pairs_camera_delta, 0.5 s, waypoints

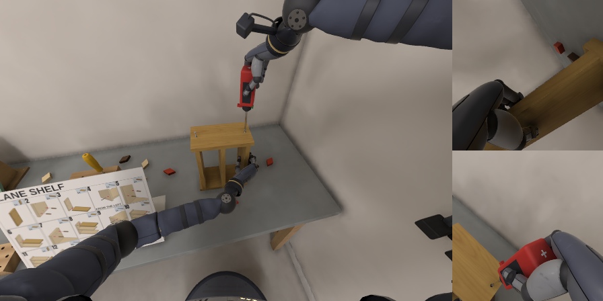R 75 -182 478, -4 67 74, -36 -70 62, 24, tips 42 31 120, 16 73 125, 4 66 123, -12 61 120, -28 68 109. L 73 33 694, -15 -73 67, -99 10 -10, 10, tips 15 -33 124, 21 -58 126, 5 -58 126, -12 -59 122, -27 -58 110. Base. Head 0 47. Camera 671, 0 -68 -73

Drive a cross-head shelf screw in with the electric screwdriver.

R: position x=+4 y=+18 z=+19 rotation rx=-2.1 ry=+1.6 rz=-0.4 grip=-15 thumb thumb_x=-10 thumb_y=+46 thumb_z=-28 index index_x=+5 index_y=-35 index_z=-13 middle middle_x=+1 middle_y=-12 middle_z=-4 ring ring_x=+0 ring_y=+0 ring_z=+0 little little_x=+0 little_y=+0 little_z=+0 | L: position x=+0 y=+0 z=+1 rotation rx=+0.1 ry=+0.3 rz=-0.3 grip=-10 thumb thumb_x=+2 thumb_y=-33 thumb_z=-15 index index_x=-1 index_y=+17 index_z=-7 middle middle_x=+0 middle_y=+8 middle_z=-4 ring ring_x=+1 ring_y=+5 ring_z=-2 little little_x=+1 little_y=+4 little_z=-1 | base forward=+0 left=+0 turn_left=+0.0
